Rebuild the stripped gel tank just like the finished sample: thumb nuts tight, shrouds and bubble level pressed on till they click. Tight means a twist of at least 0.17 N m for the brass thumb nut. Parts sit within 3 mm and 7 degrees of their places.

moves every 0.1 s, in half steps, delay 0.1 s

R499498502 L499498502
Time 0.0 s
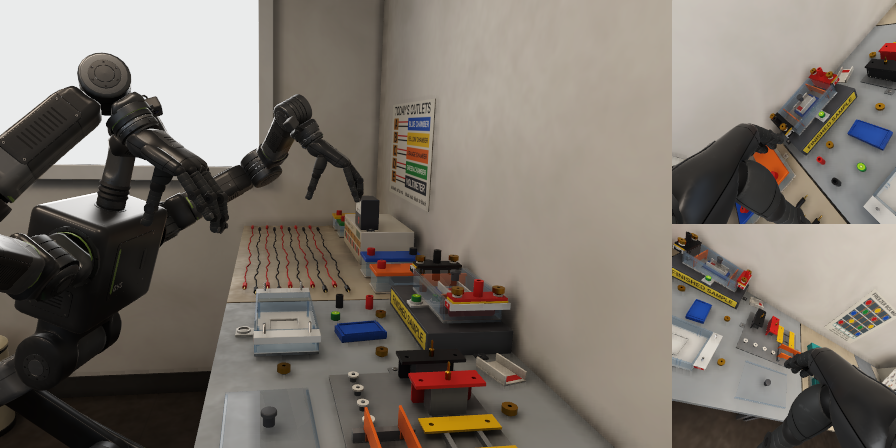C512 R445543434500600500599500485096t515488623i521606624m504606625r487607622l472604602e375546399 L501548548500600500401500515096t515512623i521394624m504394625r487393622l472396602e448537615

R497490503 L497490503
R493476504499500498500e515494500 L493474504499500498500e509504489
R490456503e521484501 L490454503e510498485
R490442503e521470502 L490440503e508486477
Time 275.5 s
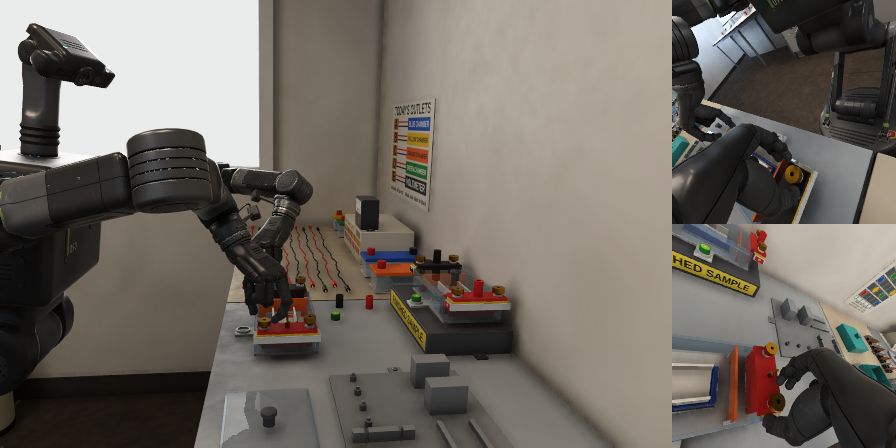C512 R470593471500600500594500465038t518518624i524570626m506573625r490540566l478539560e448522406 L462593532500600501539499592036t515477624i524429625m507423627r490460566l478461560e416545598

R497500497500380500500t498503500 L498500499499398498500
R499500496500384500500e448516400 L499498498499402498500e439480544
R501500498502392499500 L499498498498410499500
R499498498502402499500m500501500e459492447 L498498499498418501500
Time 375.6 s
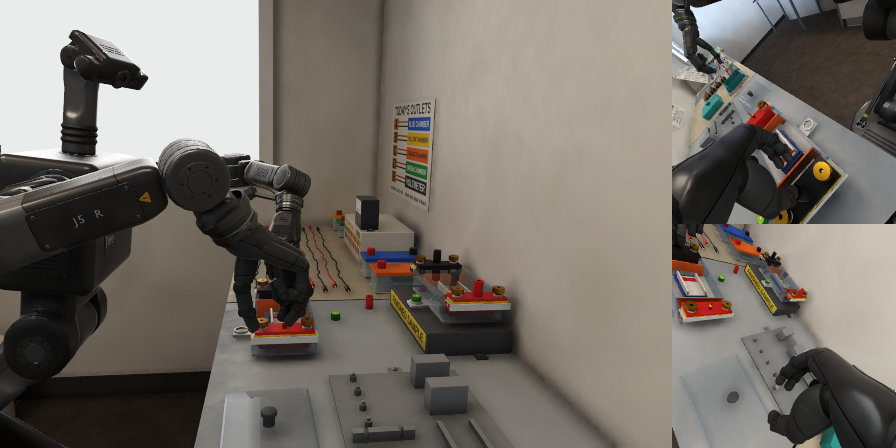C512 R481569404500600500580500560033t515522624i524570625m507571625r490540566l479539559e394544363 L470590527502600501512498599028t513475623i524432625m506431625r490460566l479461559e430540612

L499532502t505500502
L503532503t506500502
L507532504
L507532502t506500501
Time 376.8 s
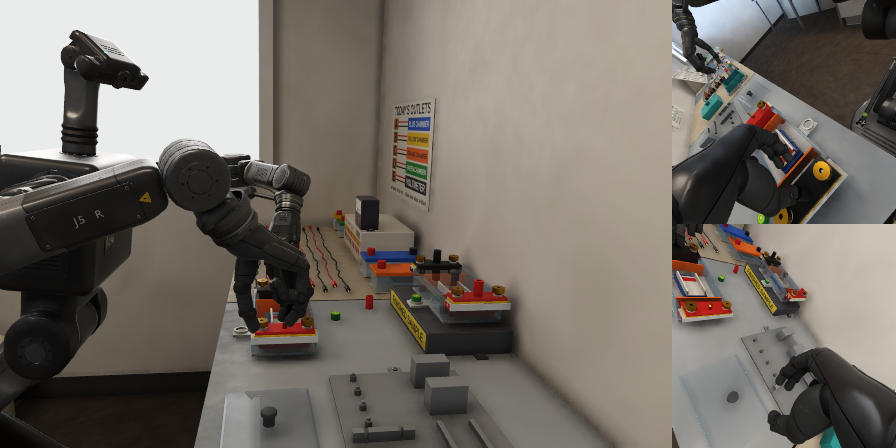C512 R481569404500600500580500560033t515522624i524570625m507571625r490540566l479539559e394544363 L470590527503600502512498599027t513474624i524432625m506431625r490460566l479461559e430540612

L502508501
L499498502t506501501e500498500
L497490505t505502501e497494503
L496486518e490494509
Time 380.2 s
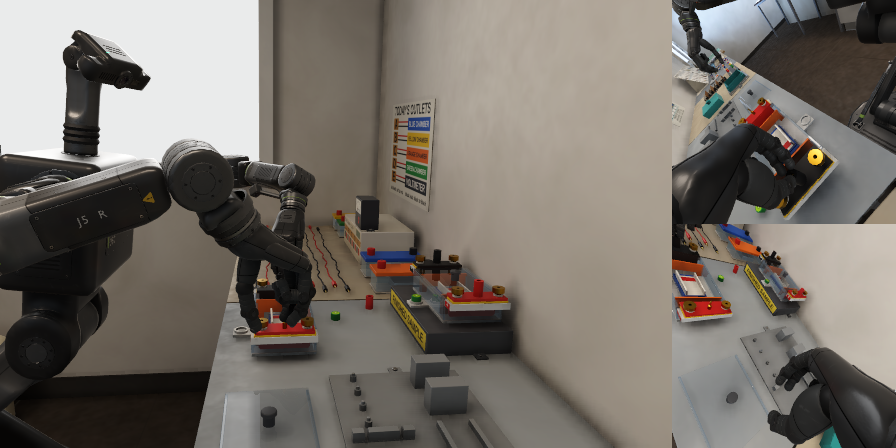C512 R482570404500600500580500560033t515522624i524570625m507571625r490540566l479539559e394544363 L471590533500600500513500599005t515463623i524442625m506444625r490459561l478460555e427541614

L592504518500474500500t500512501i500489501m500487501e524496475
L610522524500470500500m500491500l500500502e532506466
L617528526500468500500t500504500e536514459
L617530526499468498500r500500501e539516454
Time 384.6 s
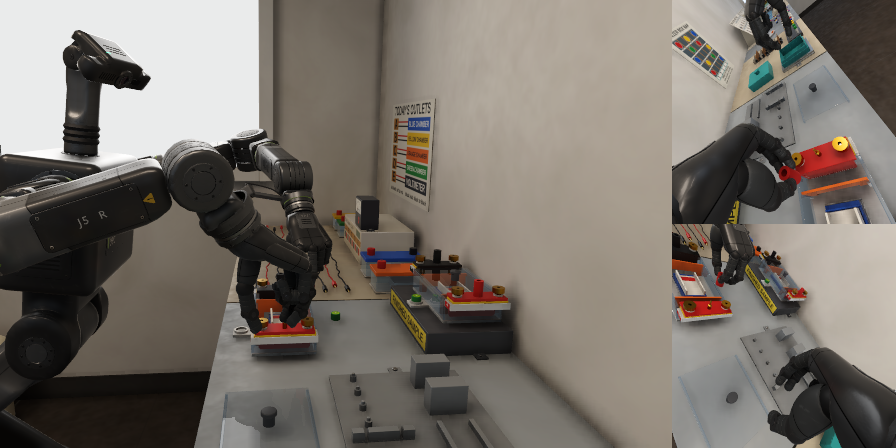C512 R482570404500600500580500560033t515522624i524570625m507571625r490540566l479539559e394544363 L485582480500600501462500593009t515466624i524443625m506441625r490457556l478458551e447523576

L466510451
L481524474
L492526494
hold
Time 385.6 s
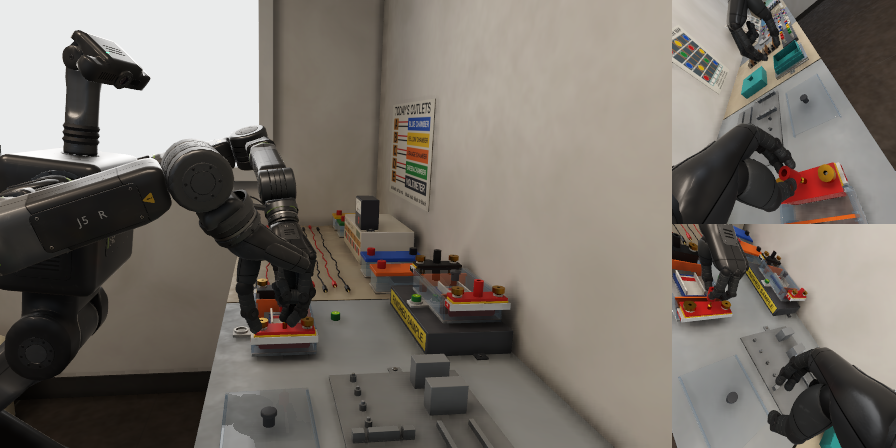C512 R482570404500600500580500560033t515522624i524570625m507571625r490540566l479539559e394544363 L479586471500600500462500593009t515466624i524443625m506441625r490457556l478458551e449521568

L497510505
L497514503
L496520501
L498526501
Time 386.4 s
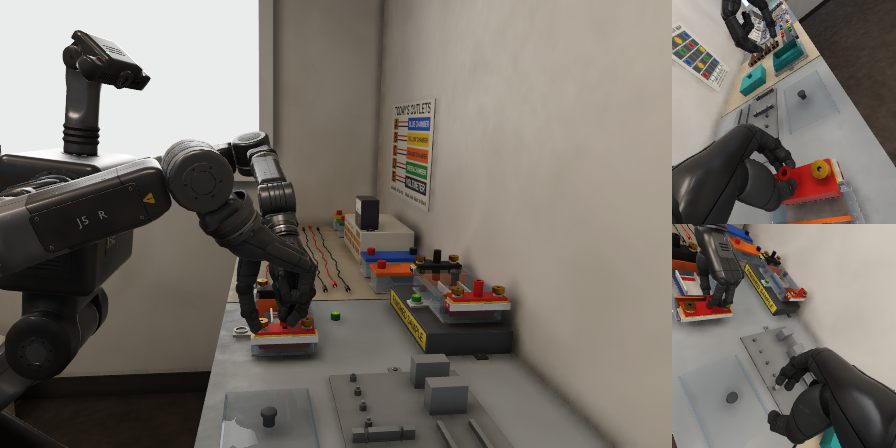C512 R482570404500600500580500560033t515522624i524570625m507571625r490540566l479539559e394544363 L479592471500600498461502592009t515466624i524443625m506441625r490457556l478458551e449526568

hold
hold
Lt501492498i499505499m500504499
Lt501500500i500500501m500501500
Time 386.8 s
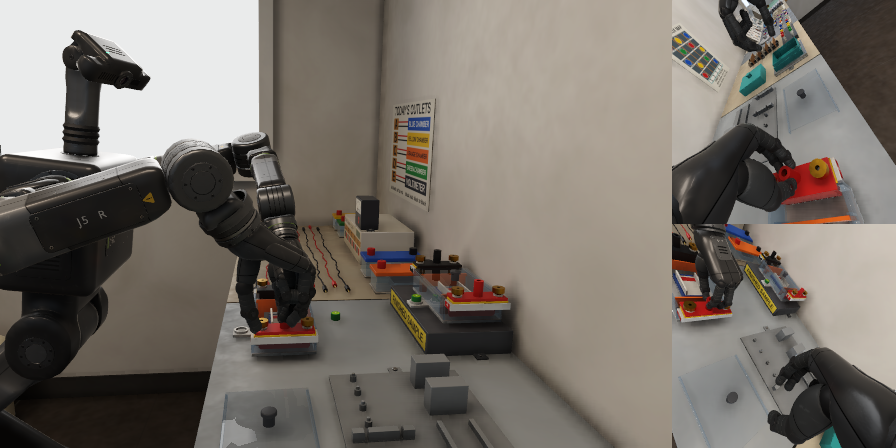C512 R482570404500600500580500560033t515522624i524570625m507571625r490540566l479539559e394544363 L479594471501600497461503592009t515466624i524443625m506441625r490457556l478458551e450526568

Lt500501500i500499500m500499500
Lt500502500i500498500m500498500
Lt500502500i500498499m500498500
L499498502t500502500i500497500m500497500
Lt500506500i500490499m500492500r500502504l500501503
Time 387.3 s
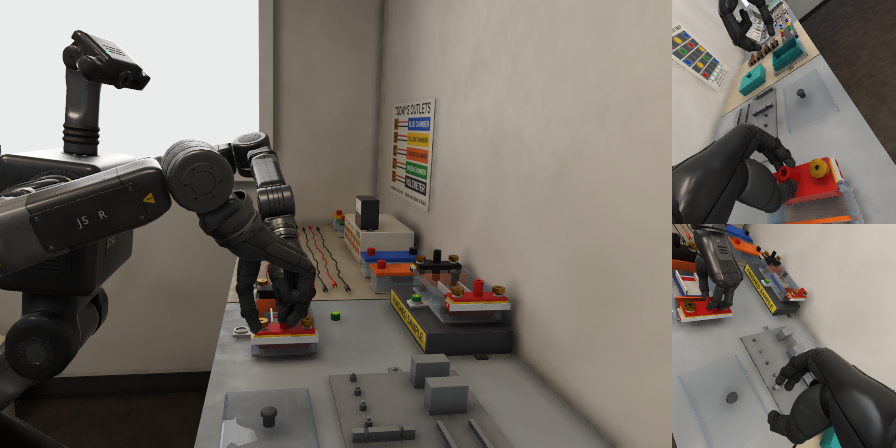C512 R482570404500600500580500560033t515522624i524570625m507571625r490540566l479539559e394544363 L479594471501600497461503592014t515469624i524441626m506439625r490457556l478458551e450526568

Lt500505500i499491500r500501503
Li499494500m500496500r500502507l501502506
Lr500501504
L498486501502500499500r500500504l500500503
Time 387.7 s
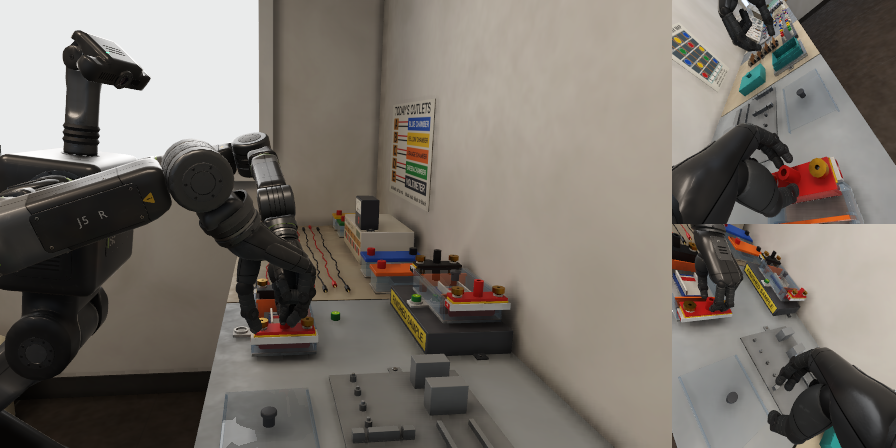C512 R482570404500600500580500560033t515522624i524570625m507571625r490540566l479539559e394544363 L479594471501600497461503592027t515474624i524432625m506431625r490458560l478460554e450526568

L499468498504500501500r500500502l500500502e497480488
L503460489504500501500r500500502l500500502e498478478
L510472475e503490464
L511490470r500500502
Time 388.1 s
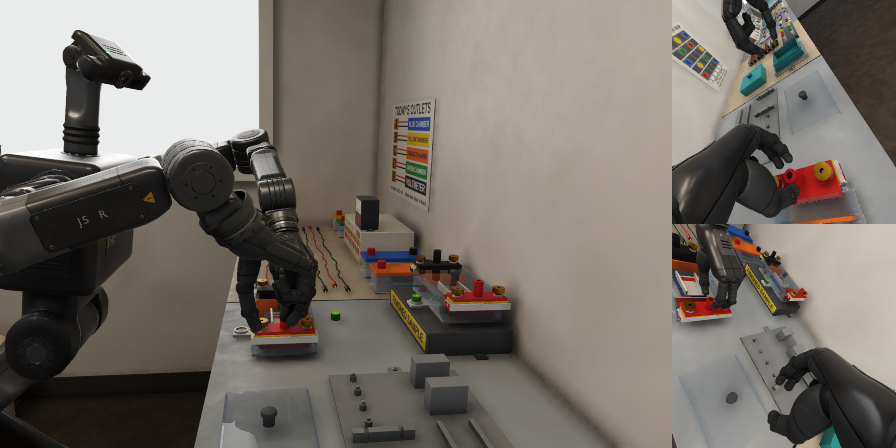C512 R482569404500600500580500560033t515522624i524570625m507571625r490540566l479539559e394544363 L479589470500600499461501592028t515474624i523432626m506432625r490459564l478460558e449523567

L507500479r500501501
L502508493
L500514500r500501501
L496518501
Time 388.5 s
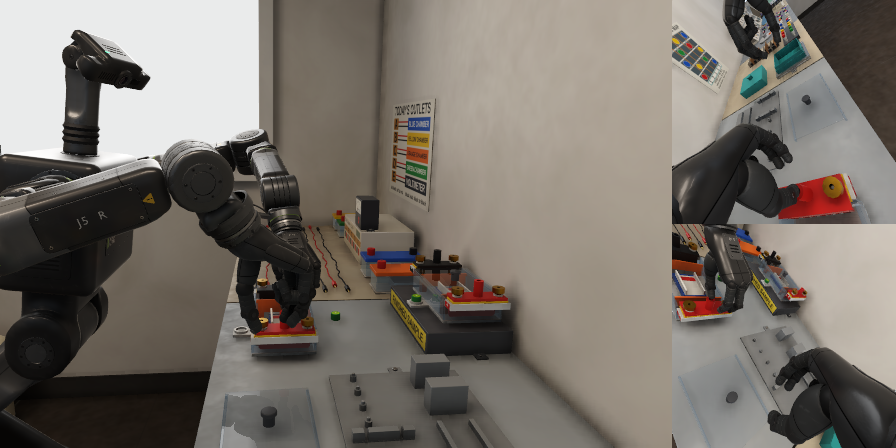C512 R482570404500600500580500560033t515522624i524570625m507571625r490540566l479539559e394544363 L481589466500600500461500592028t515474624i523432626m506432625r490459565l479460559e450524562

L496522501
L496528501
L499528502t503501501
L497526503
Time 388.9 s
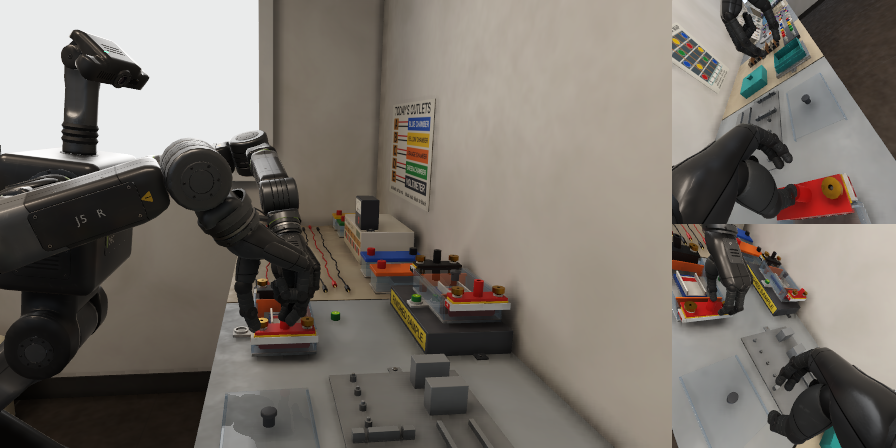C512 R481569404500600500580500560033t515522624i524570625m507571625r490540566l479539559e394543363 L481590466501600500461500592026t512473623i523432626m506432625r490460566l479460559e450525562

L495526504t505502502
Lt506502502
L499526504t507502502
L502526506t508503502
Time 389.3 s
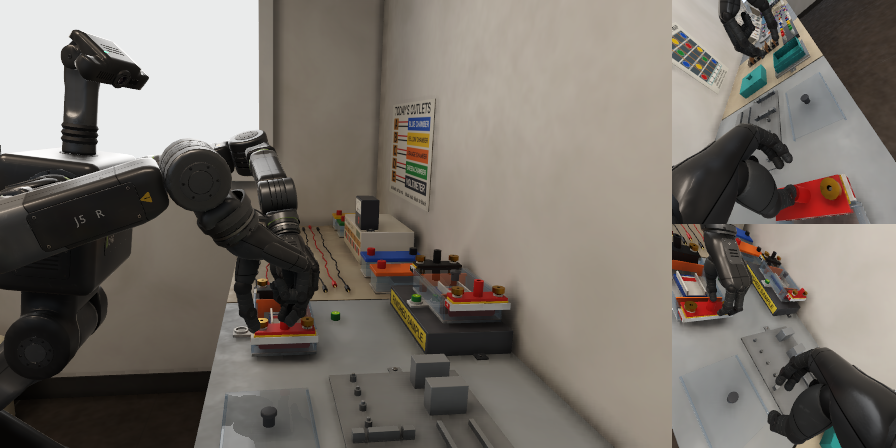C512 R481569404500600500580500560033t515522624i524570625m507571625r490540566l479539559e394544363 L481590466501600500461500592027t511473624i523432626m506432625r490460566l479460559e450524561

L504528507t509503502
L504520507
R502498501 L500508506t508503501
L497496505t507504501
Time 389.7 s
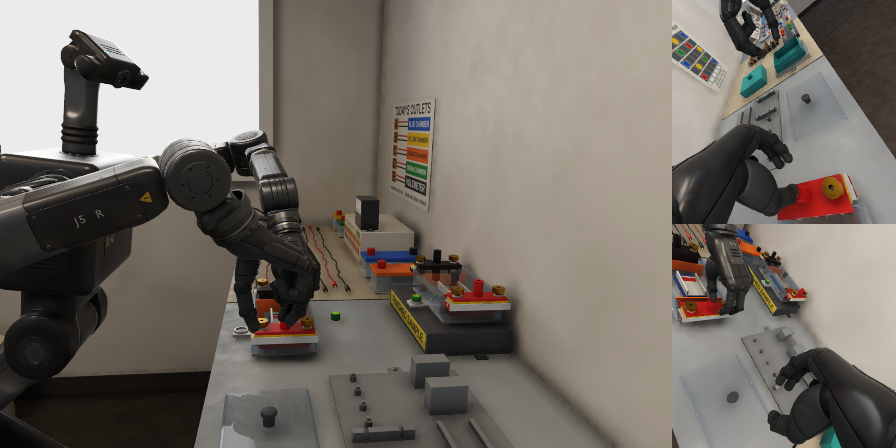C512 R481569404500600500580500560033t515522624i524570625m507571625r490540566l479539559e394544363 L481590466501600501461500592027t513473624i523432626m506432625r490460566l479460559e450525561

L494490508t506504501
L490486517498500501500e494484516
L482488534t503504501
L483494536t496499499
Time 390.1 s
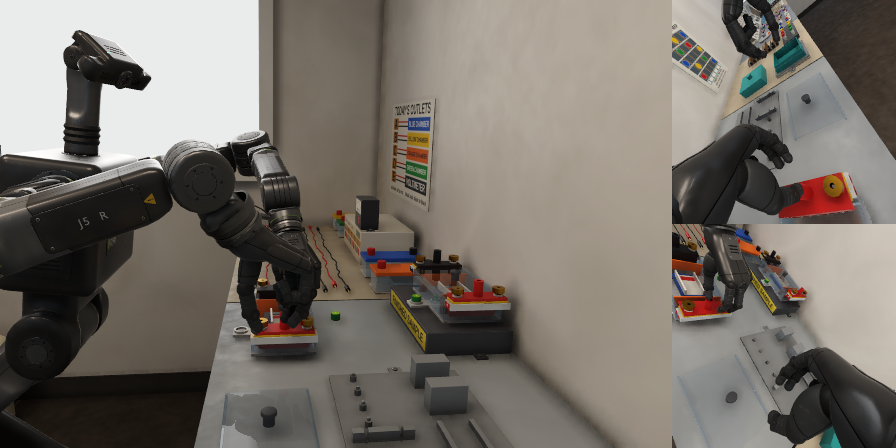C512 R482570404500600500580500560033t515522624i524570625m507571625r490540566l479539559e394544363 L481589467500600500462500592029t520476625i523432626m506432625r490460566l479460559e450524563

L487498522t495498499
Lt495498499
hold
hold
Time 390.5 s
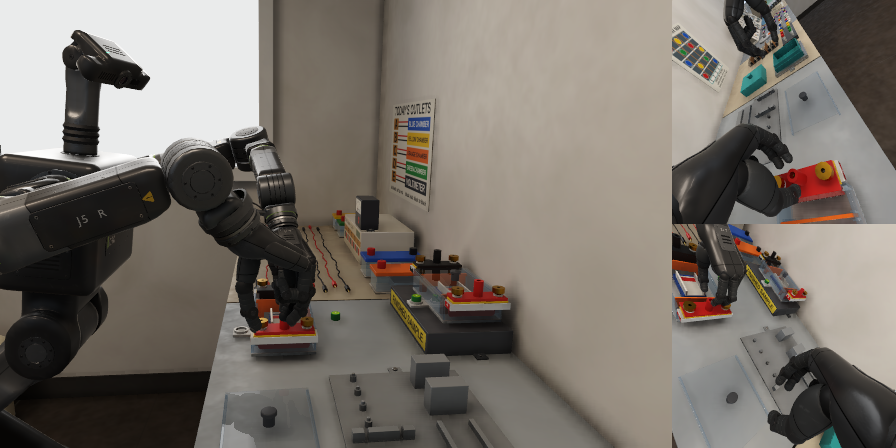C512 R482569404500600500580500560033t515522624i524570625m507571625r490540566l479539559e394544363 L479588471500600500461500592028t516475625i523432626m506432625r490460566l479460559e449522567

L499514502500502500500t500497500i500504500m500502500
L499528502t500495500i500506500m500508500
L499528502t500495500i500506500m500505500
L498514501t500495500i500506500m500505500
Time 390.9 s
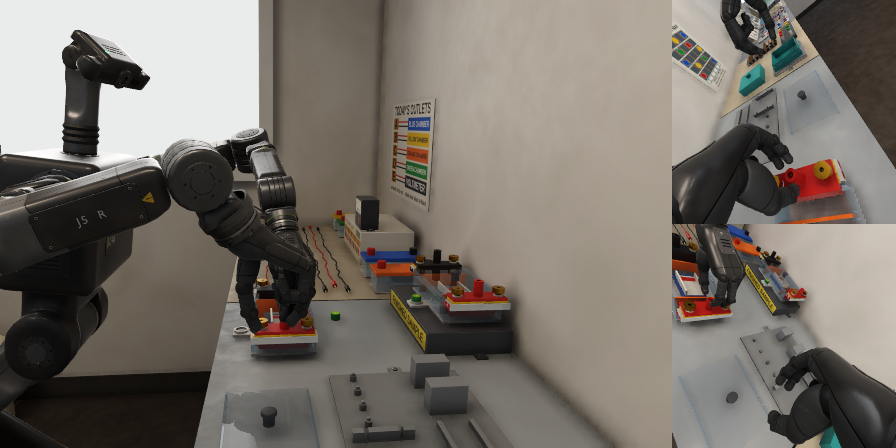C512 R482569404500600500580500560033t515522624i524570625m507571625r490540566l479539559e394544363 L479591471500600500462500593023t515473625i523435626m506434625r490460566l479460559e449524567

Lt500495500i500505500m500504500
Lt500495500
Lt500498499i500502499m500500499
Lt500497499i500502499m500500499r500500498l500500498
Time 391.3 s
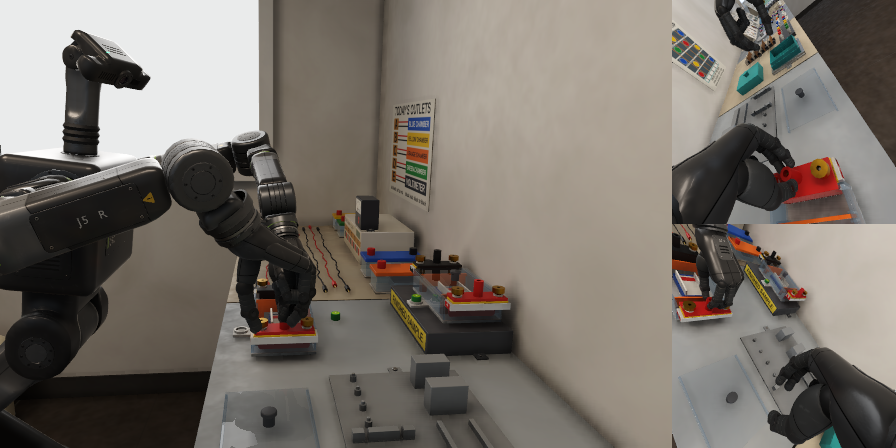C512 R482569404500600500580500560033t515522624i524570625m507571625r490540566l479539559e394544363 L479593471500600500462500593013t515468625i524440626m506440626r490460566l479460559e449525567

Lt500495499i500505499m500503499r500500497
Lt500495499l500500497
Lr500500497
L499496502i499503499m500503499
L499492502r499499498l501499499
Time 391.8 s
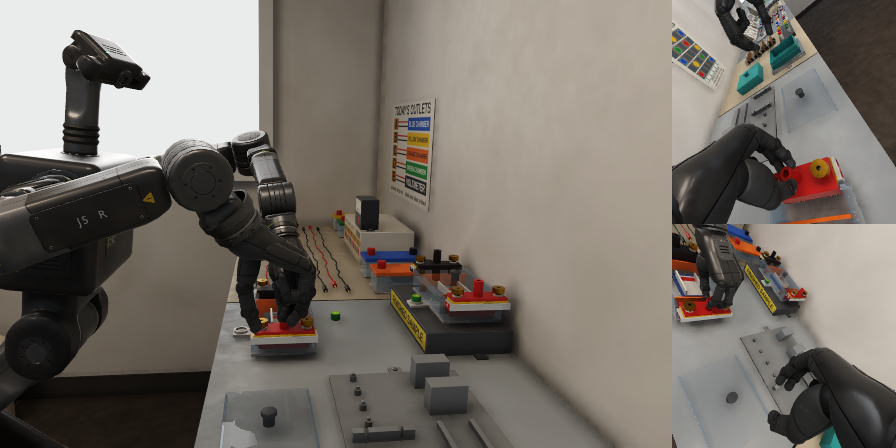C512 R482570404500600500580500560033t515522624i524570625m507571625r490540566l479539559e394544363 L479593471500600500462500593011t515467625i524442626m506440625r491460563l478460556e449525567

L499488502t501495499
L499484502
L499482502
L498482501
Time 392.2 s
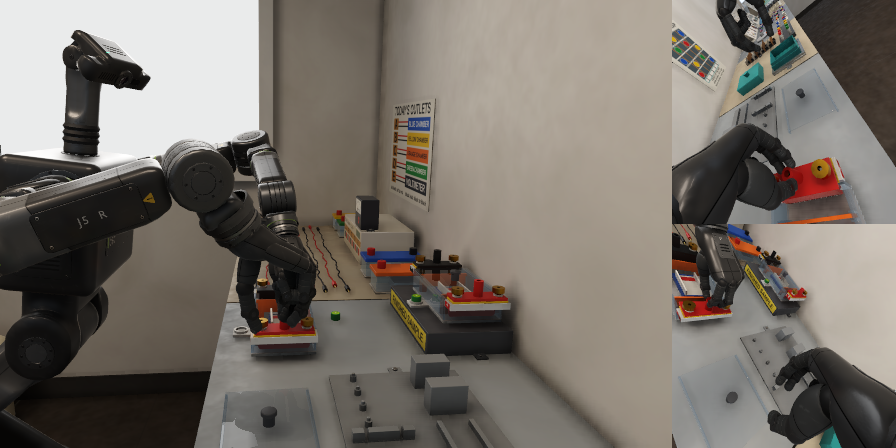C512 R482570404500600500580500560033t515522624i524570625m507571625r490540566l479539559e394544363 L479592471500600500462500593011t515467625i524441626m506440625r490459561l479459555e449524567

L498486501
Lt500497499i500502499
Lt499502501i500497501m500499501r500500502l500500503
Li500497501
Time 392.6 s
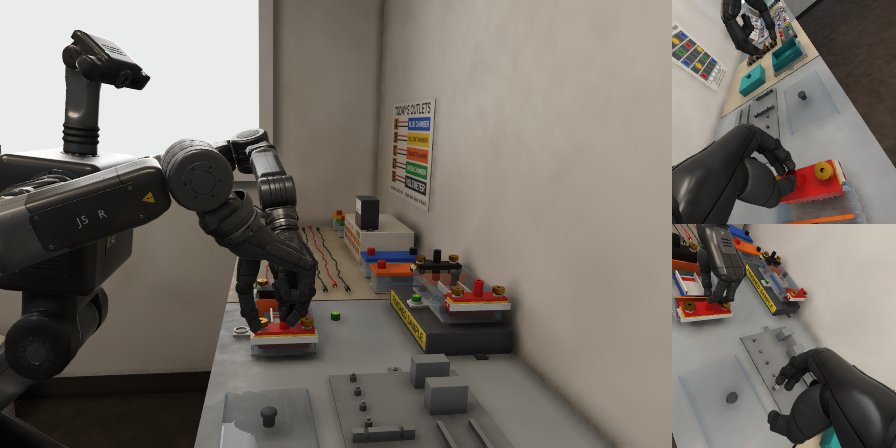C512 R482569404500600500580500560033t515522624i524570625m507571625r490540566l479539559e394544363 L479589471500600500462500593004t516462624i523445625m506443624r490459561l479459555e449524567

Ll500501502
R498498507500498500500t500499500i499502500m500501500 L497496505t500503500i500497500m500497500r500500502l500501501
R503506534500488500500 L495480514t500504500i500496500m500496500r500500502l500501501
R510514568500476500500 L493464529500496500500r500500502
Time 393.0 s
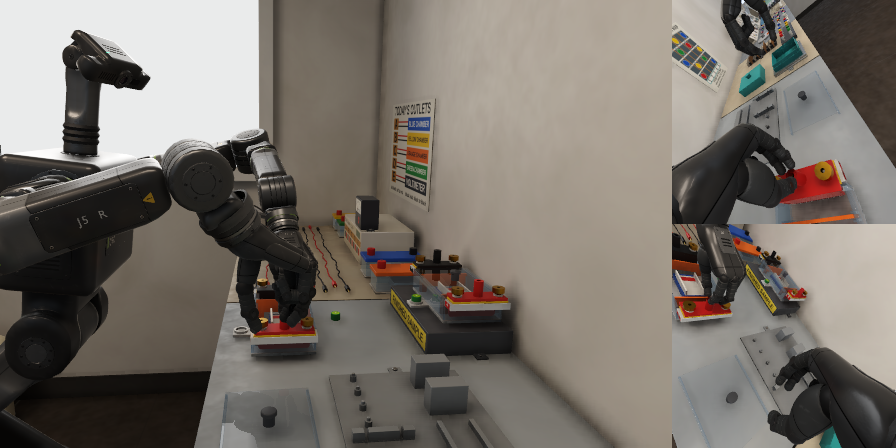C512 R482570404500600500580500560033t515522624i524571625m507571625r490540566l479539559e394544363 L479590471500600500462500593009t515465625i524442626m506441625r490459564l478460558e449524567

R516522595500466500500 L488460561500490500500r500500502l501500501e479464551
R517526607500460500500 L482470594500486500500e465456578
R518528613500458500500 L478478618500484500500
R517528614500458500500e580482526 L477484620500482500500
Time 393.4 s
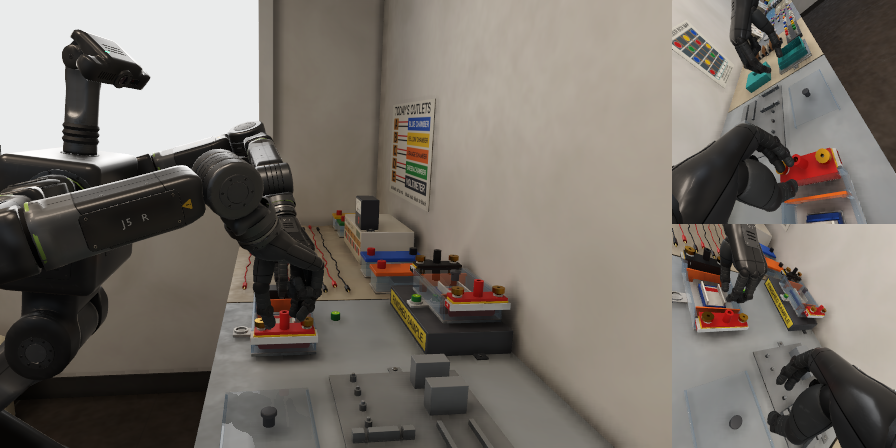C512 R485574419500600500566500575035t515522624i523572625m507572625r490540566l479539559e404541365 L477583481500600500457500590016t515468625i524438626m506438625r490460566l479461559e445518577

R518526611501458498500e581478530 L477486622500480500500
R518526611501458498500e586482541 L477484620500482500500
R518528611500460500500 L477488620501482502500
R518526613500460500500 L479484620502482501500
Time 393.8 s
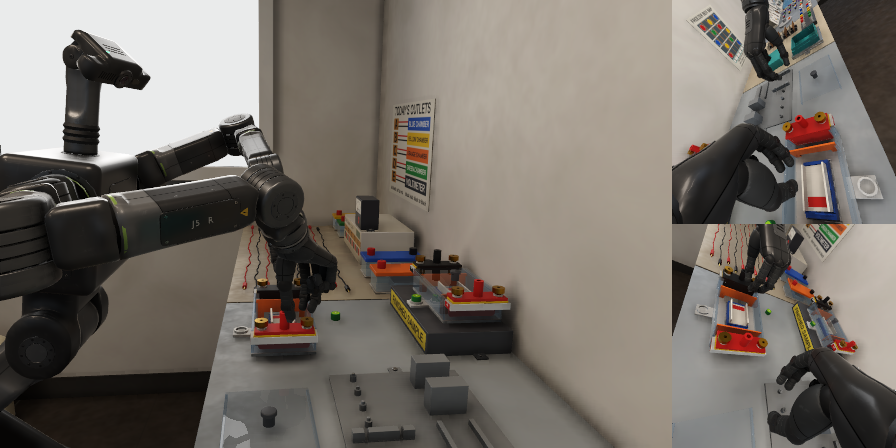C512 R489580441500600500543500590035t515522624i523572625m507572625r490540566l479539559e420538371 L474581505500600500446501584016t515468625i524438626m506438625r490459566l479461559e434514597

R518528611500460500500 L477488622502482501500e418506589
R518528611502458499500 L477486622500482500500e411512584
R518526611502458499500 L477486620500482500500
R516526612502458499500e581510586 L477486620500482500500
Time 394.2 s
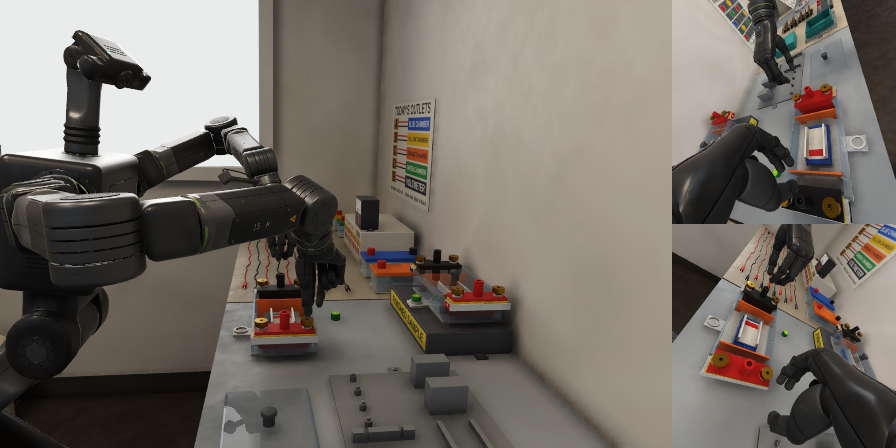C512 R493585462499600499516501599035t515522624i523572625m507572625r490540566l479539559e438538383 L470578528500600500436500577016t515469625i524438626m506438625r490459566l479461559e419515615

R516528612499458498500e581510598 L477486622502480499500
R518528611499458498500e575514606 L477486622501480502500
R518528611499458498500e568520614 L477484622502482501500
R518528611502460499500e560524620 L479486620501482502500
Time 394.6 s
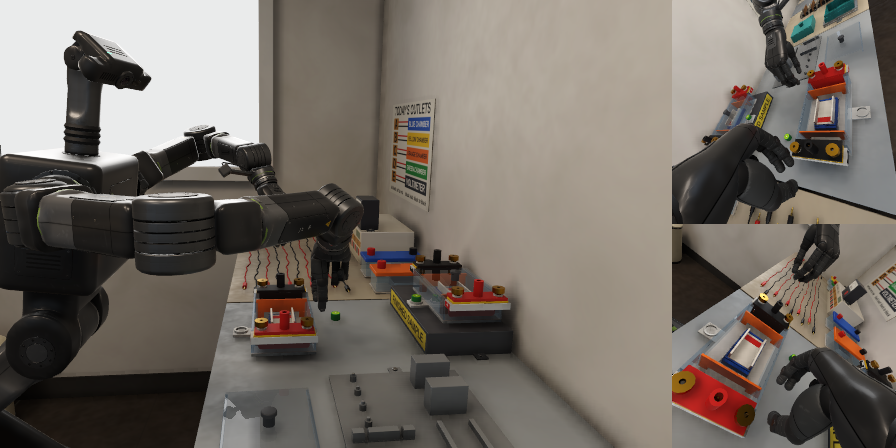C512 R496590481500600500492500600035t515522624i523572625m507572625r490540566l479539559e454540401 L466576548501600500428501570016t515469625i524438626m506438625r490459566l479461559e399522629

R520530611502460499500e550524629 L479486620502482499500
R519528609502460499500 L478486618500482500500
R518528605499460498500 L477486620502482499500
R517530599499462498500 L478486618500480500500
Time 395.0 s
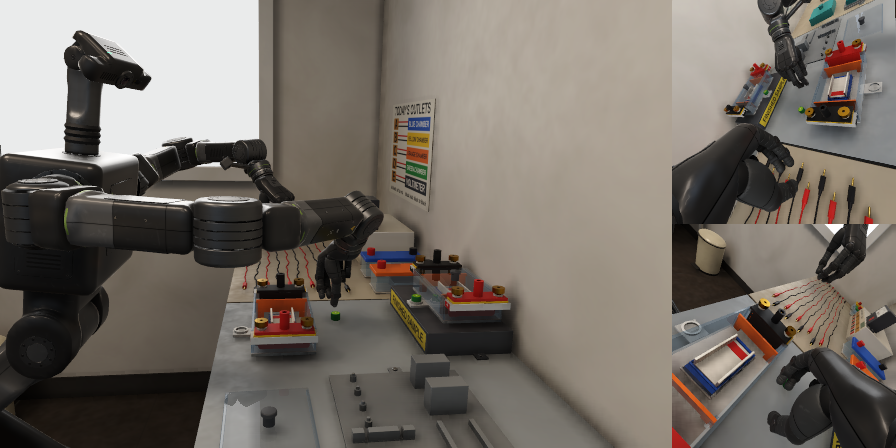C512 R500596503500600500465500594035t515522624i523572625m507572625r490540566l479539559e464545426 L463574572500600500420500560016t515469625i524438626m506438625r490459566l479461559e380532636

R514534581499468498500 L478484616502480499500
R509540558500478500500 L480484615502482501500
R506540529500488500500 L479486612502482501500
R503534510 L480488603501484502500
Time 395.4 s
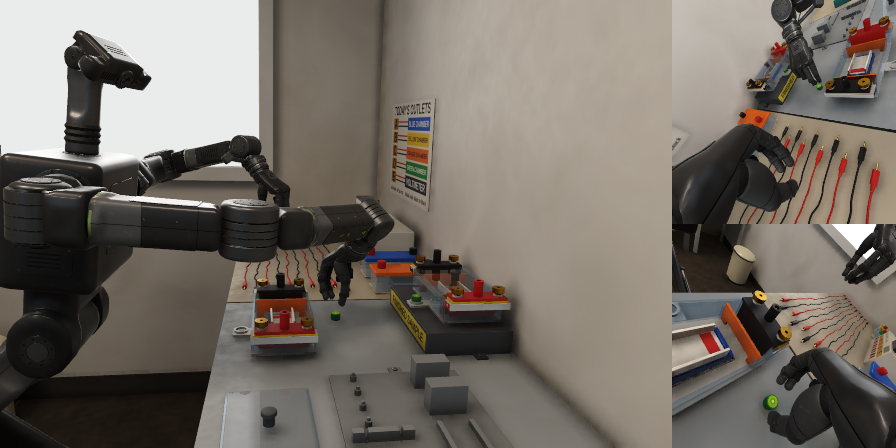C512 R504604522500600499442500582035t515522624i523572625m507572625r490540566l479539559e466550452 L458571598501600500412501548016t515469625i524438626m506438625r490459566l479461559e367541637

R499520498 L483488583500486500500
L488488563502490499500
L491492536
L495496514
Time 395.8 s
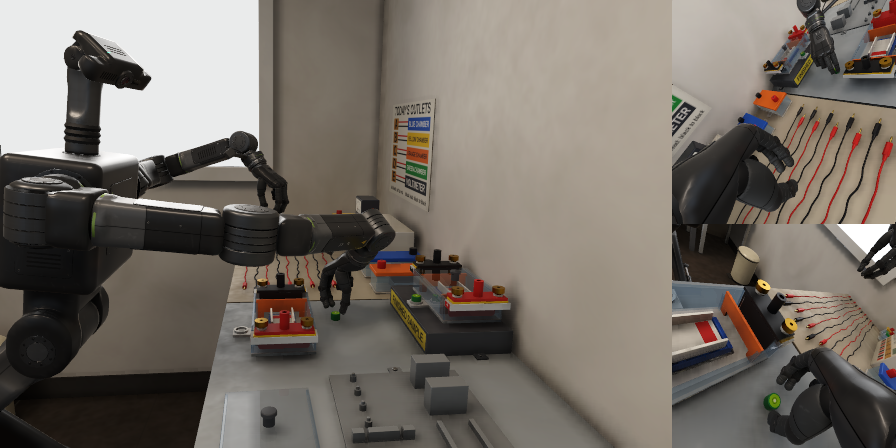C512 R504609524500600500441500580035t515522624i523572625m507572625r490540566l479539559e465553456 L455570616500600500408500540016t515469625i524438626m506438625r490459566l479461559e361545637

hold
hold
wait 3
L500496494
L500496492
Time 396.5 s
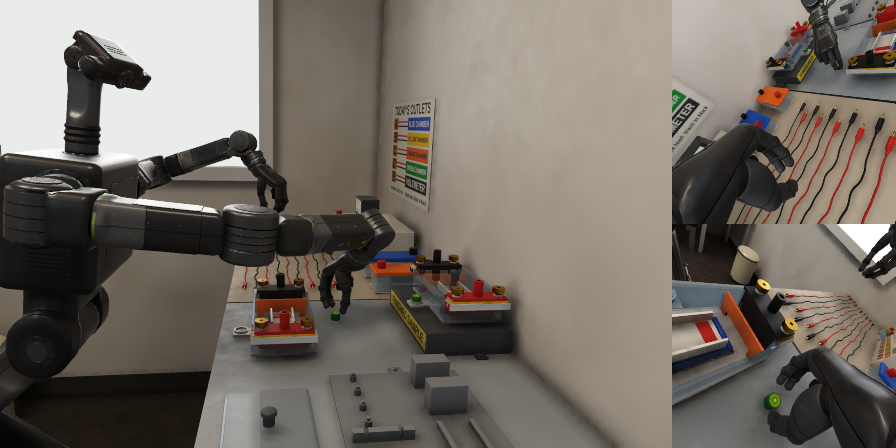C512 R504609524500600499441500581035t515522624i523572625m507572625r490540566l479539559e465553456 L455570618500600500408500539016t515469625i524438626m506438625r490459566l479461559e361545637

hold
R499498496
hold
hold
R499512498502500499500t500503500i500496500m500497500
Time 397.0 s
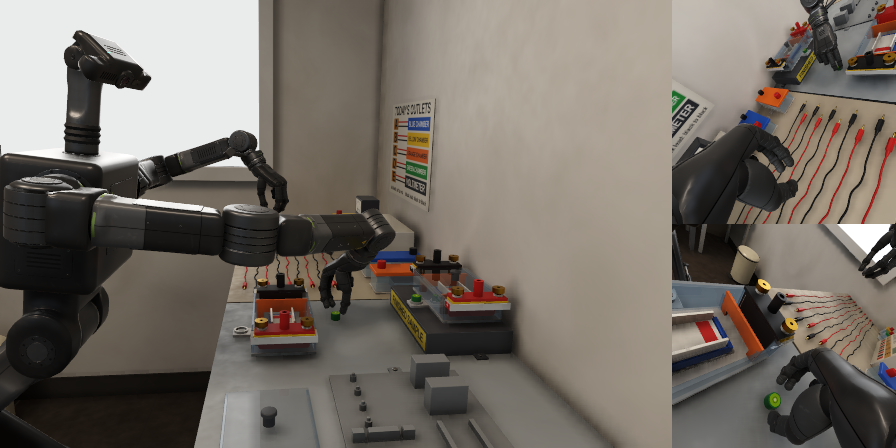C512 R504609523500600500441500581035t515522624i523572625m507572625r490540566l479539559e465553455 L455569617500600500408500539016t515469625i524438626m506438625r490459566l479461559e361545637

R499524496t500509500i500491500m500491500
R497524497t500511500i500488500m500489500
R499510496t500510500i500492500m500490500
R499502498t500502500i500495500m500495500
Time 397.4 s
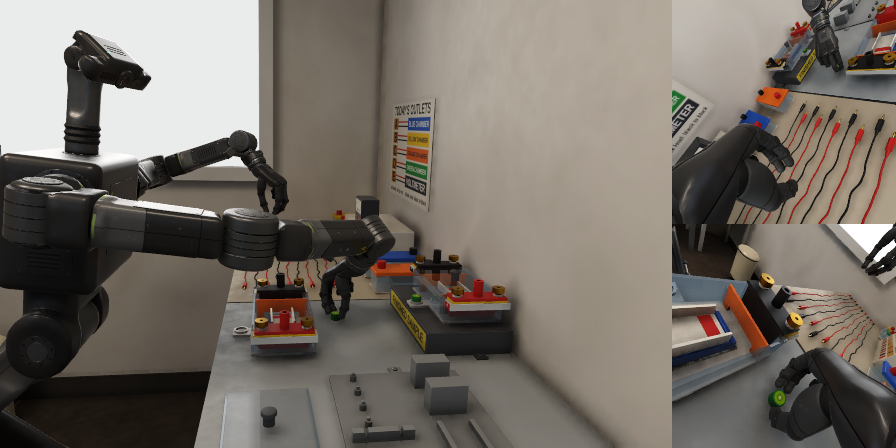C512 R504613523500600500441500581021t515529624i523565625m507565625r490540566l479539559e465555456 L455569617500600500408500539016t515469625i524438626m506438625r490459566l479461559e361545637

Ri500499499m500500499 L498496499
R498500499t501508497i499496498m499497498r500500498l500500498
Rt502515495i499494497m499495497r500500497
Rt502516495i499493498l501500497
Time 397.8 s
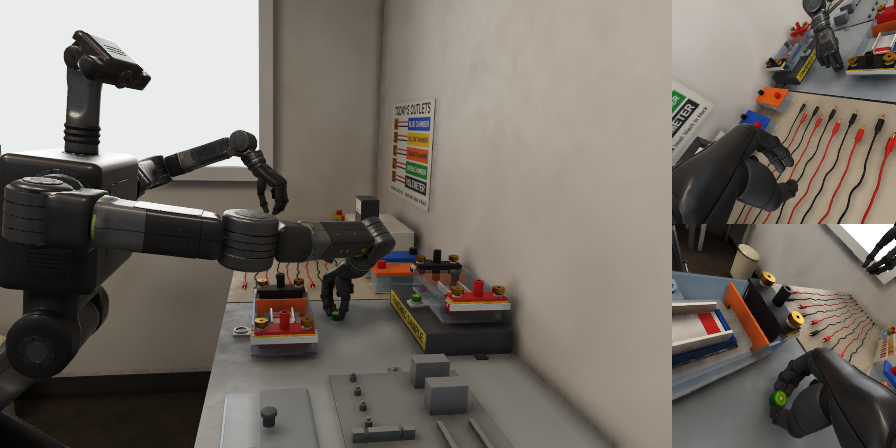C512 R504613523500600500441500581016t515530624i523561625m506562625r490540566l479539559e465555456 L455569617500600500408500539016t515469625i524438626m506438625r490459566l479461559e361545637

Ri499492498m500493498r500500497
Rr500500497l501501498
R498488499l500500498e502488499
R497470497t501514496r500500497l500500498
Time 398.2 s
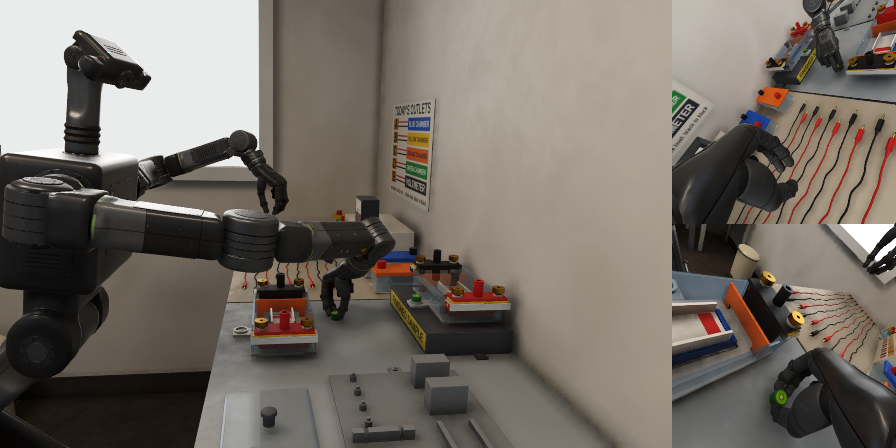C512 R504613523500600500441500581014t515532623i524561625m506561625r490540562l479539556e465555456 L455569617500600500408500539016t515469625i524438626m506438625r490459566l479461559e361545637

R495442495501496498500
R490414494502490499500r500501497l500501498
R483408492500480500500
R476422488500468500500
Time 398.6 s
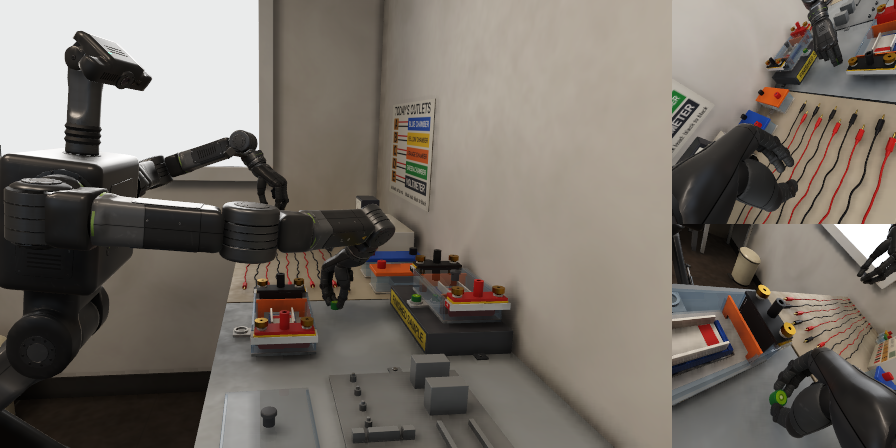C512 R504604523501600501439500579014t515532624i524561625m506561625r490540559l479540554e466550453 L455569617500600500408500539016t515469625i524438626m506438625r490459566l479461559e361545637

R469448486500460500500r500501498l500501498e499470513
R468474482500458500500e499480513
R468490482498458501500
R466496482500458500500r499501499
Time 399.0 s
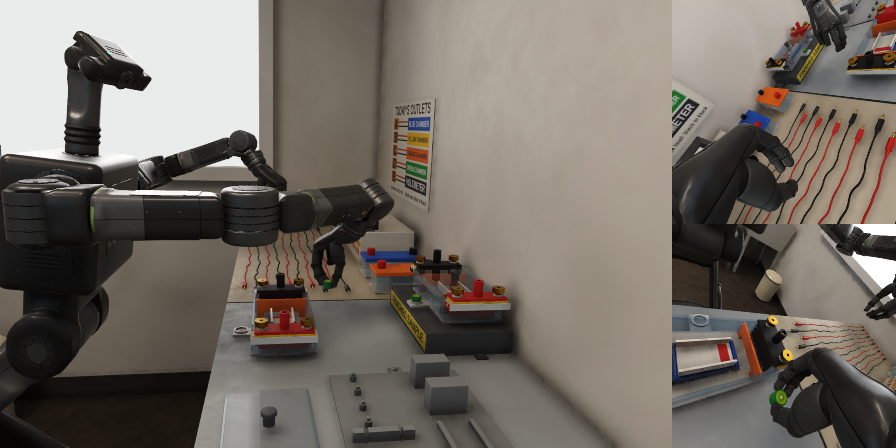C512 R499593521501600501422500563014t515532624i524561625m506561625r490542557l478541551e466544454 L455569617500600500408500539016t515469625i524438626m506438625r490459566l479461559e361545637

R467498484500458500500
R466498482500458500500
R467498484498458501500
R466498482498458501500
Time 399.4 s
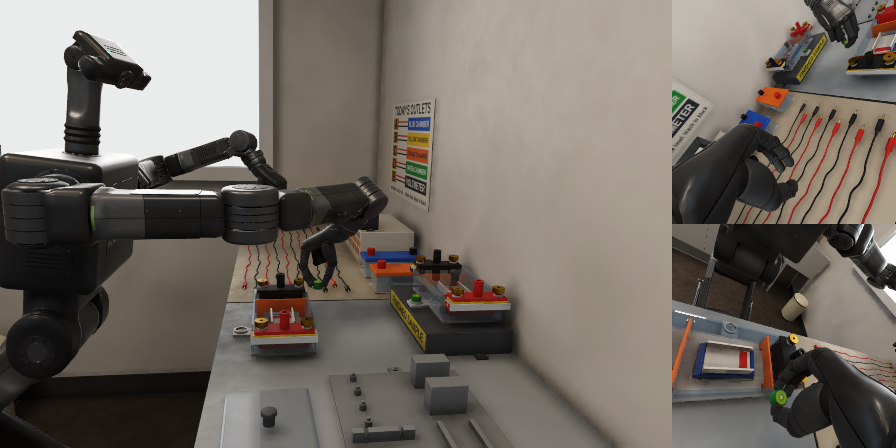C512 R493593518501600501408500538014t515532624i524561625m506561625r490542556l478542551e466544455 L455569617500600500408500539016t515469625i524438626m506438625r490459566l479461559e361545637

R467498484500456500500
R468498482501458502500e502492506
R468498482500458500500
R468498482500458500500
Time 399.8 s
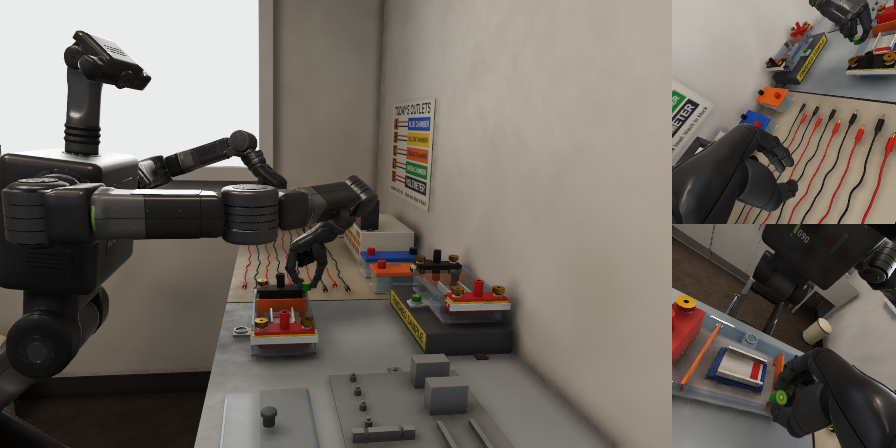C512 R487593515500600501401500510014t515532624i524561625m506561625r490542556l478542551e466544456 L455569617500600500408500539016t515469625i524438626m506438625r490459566l479461559e361545637

R466498482500458500500
R467498484500458500500e499484502
R467498484498458501500e496474501
R467496484500458500500e499466504
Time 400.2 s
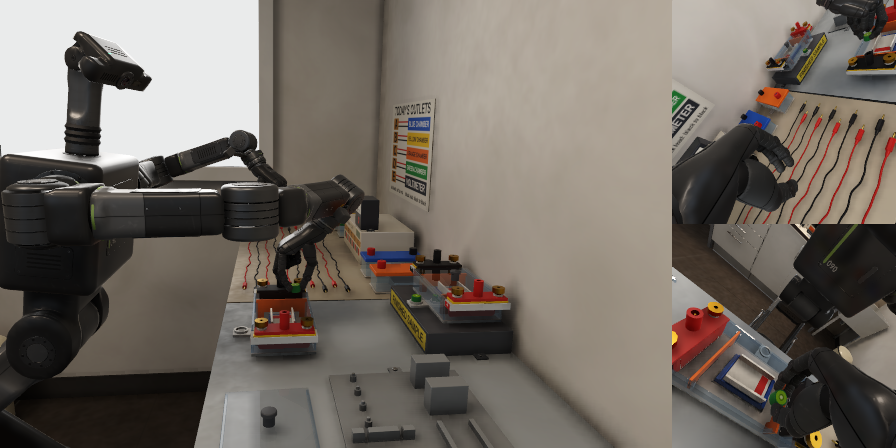C512 R481593512500600501402500482014t515532624i524561625m506561625r490542556l478542551e466542455 L455569617500600500408500539016t515469625i524438626m506438625r490459566l479461559e361545637

R466498482500458500500e499468502
R468498482500458500500e498474501
R468498482500458500500e498482501
R467498484500458500500e497476505
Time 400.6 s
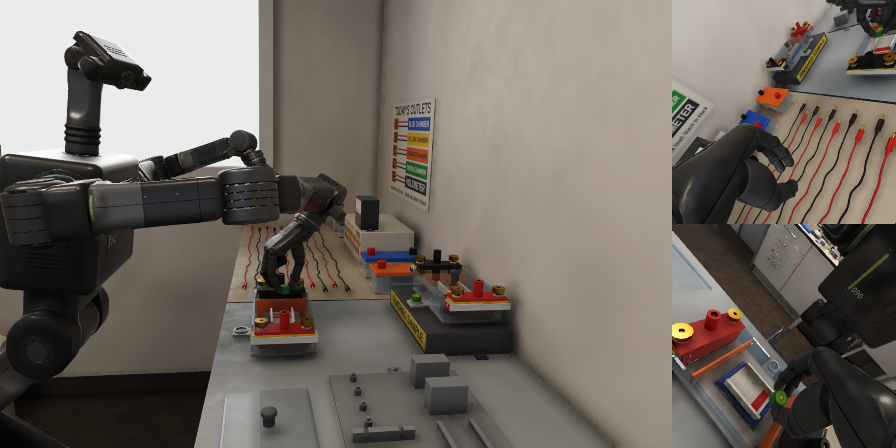C512 R475592509500600500410501456014t515532624i524561625m506561625r490542556l478542551e465536454 L455569617500600500408500539016t515469625i524438626m506438625r490459566l479461559e361545637

R467498484500458500500e495468505
R467498484498458501500
R466498482498458501500
R468498482500458500500
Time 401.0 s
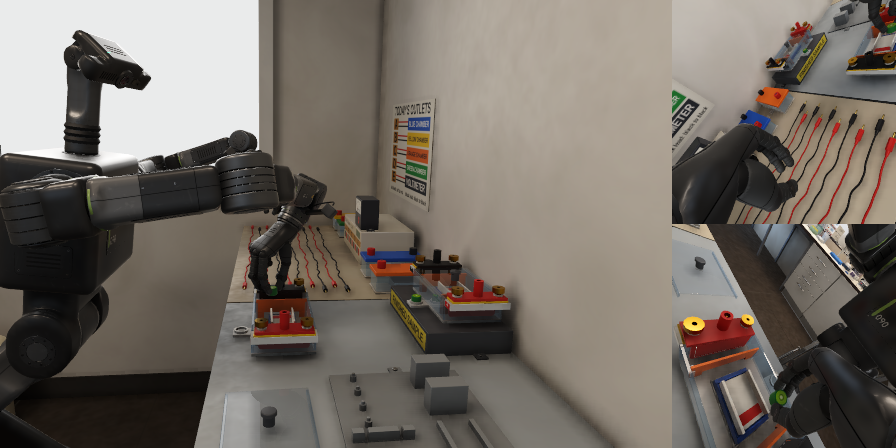C512 R468593506500600500427500432014t515532624i524561625m506561625r490542556l478542551e465531454 L455569617500600500408500539016t515469625i524438626m506438625r490459566l479461559e361545637

R468498482500458500500
R468498482500458500500e498486501
R467498484500458500500
R469500484500458500500
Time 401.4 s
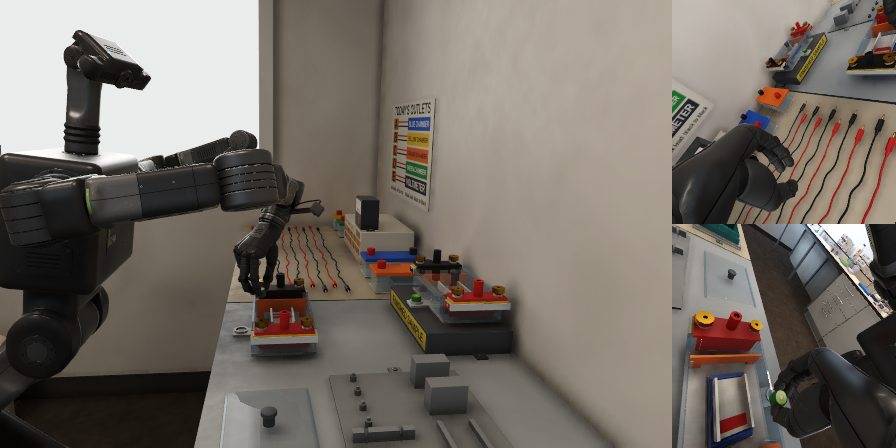C512 R462593503500600500449500414014t515532624i524561625m506561625r490542556l478542551e465529453 L455569617500600500408500539016t515469625i524438626m506438625r490459566l479461559e361545637

R467508484501460502500
R468520482500460500500
R473538485500464500500
R480556489500474500500e503522510
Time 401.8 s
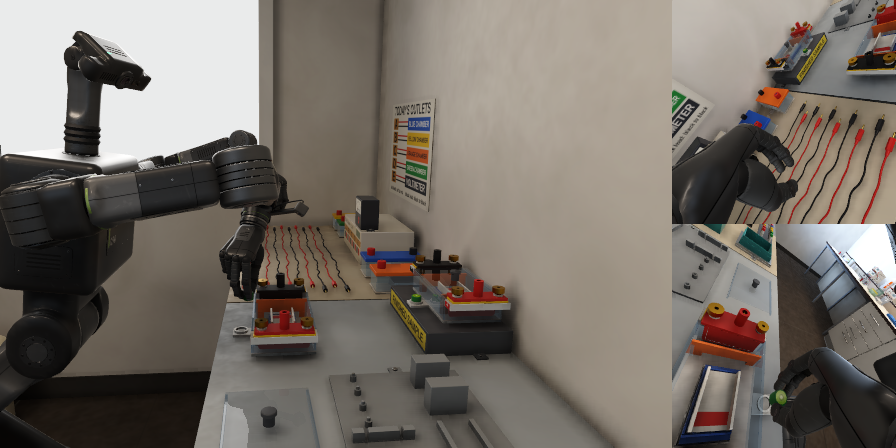C512 R456594501500600500474500403014t515532624i524561625m506561625r490542556l478542551e465529452 L455569617500600500408500539016t515469625i524438626m506438625r490459566l479461559e361545637

R488562493500486500500
R493554496
R498534499500498500500
R499516498
